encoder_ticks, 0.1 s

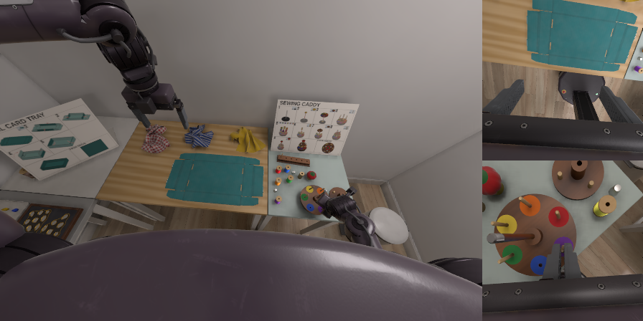R joints -32 23 7 109 -16 -62 65, 340 -372 88, 27 -23 -94, -66 -75 0, 5. L joints 138 45 -131 108 -76 30 145, 461 250 463, 0 0 -100, 0 -100 0, 110. Torso joints 876. Base. Camera 121 5 822, 52 2 -85, 5 -100 0
1681,2305,2128,3291,1869,1341,2789,5,3624,2555,555,3277,1178,2386,3695,110,876,0,0,2048

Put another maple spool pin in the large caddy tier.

1684,2302,2128,3281,1864,1344,2789,20,3624,2555,556,3276,1178,2387,3695,110,875,0,0,2048
